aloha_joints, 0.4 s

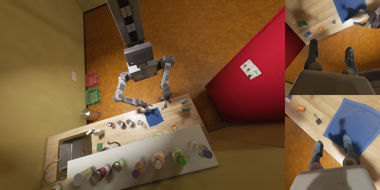R joints 106 26 37 111 6 14 113, 401 -58 129, 34 52 -78, 78 -62 -7, 52. L joints 152 0 27 86 28 -65 140, 429 113 391, 2 -2 -100, -63 -78 1, 72. Torso joints 664. Base. Camera 675 -15 1308, -38 -8 -92, 26 95 -18
[2.651, -0.006, 0.477, 1.496, 0.488, -1.130, 2.441, 1.00, 1.859, 0.451, 0.646, 1.944, 0.100, 0.238, 1.968, 0.72, 0.664, 0.000, 0.000, 0.000]

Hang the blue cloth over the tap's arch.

[2.650, -0.005, 0.477, 1.496, 0.487, -1.130, 2.441, 1.00, 1.468, 0.278, 0.640, 1.560, -0.228, 0.210, 1.639, 0.72, 0.664, 0.000, 0.000, 0.000]
